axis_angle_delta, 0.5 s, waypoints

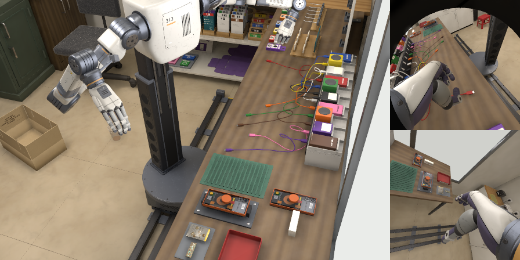R 361 -481 370, 0 0 -100, 100 0 0, 96, tips 15 -12 123, 21 106 124, 4 106 125, -13 107 122, -28 104 102. L 161 611 124, -31 -14 -94, -42 91 0, 11, tips 17 -29 106, 17 -66 108, 6 -43 74, -10 -40 66, -21 -39 60. Base. Camera 1350 -942 1237, -58 47 -66, 67 74 -6

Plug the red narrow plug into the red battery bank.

right position: -0.1 0.2 0.1; rotation: -0.89 -0.40 0.20 0.1
left position: -0.9 -0.3 -9.9; rotation: -0.02 -0.01 -1.00 5.5; gripper: 1.1; thumb: 0.0 0.0 0.0; index: 0.0 0.0 0.0; middle: 0.0 0.0 0.0; ring: 0.0 0.0 0.0; little: 0.0 0.0 0.0
base: 0.0 0.0 0.0
